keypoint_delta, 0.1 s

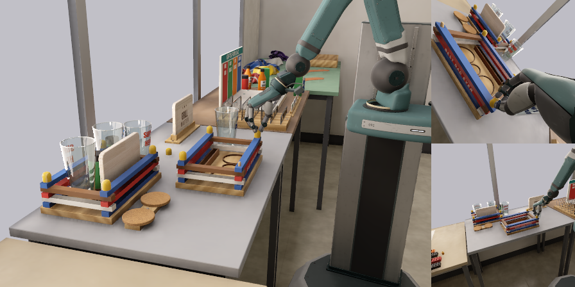R 142 395 1329, -3 100 2, -100 -3 -4, 2, tips 15 37 124, 24 57 125, 6 52 121. Base. Camera 1312, 0 32 95, 100 -1 0

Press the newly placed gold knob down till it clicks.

R501519499509500499500501499t500500500i500500500m501509506 B500500500
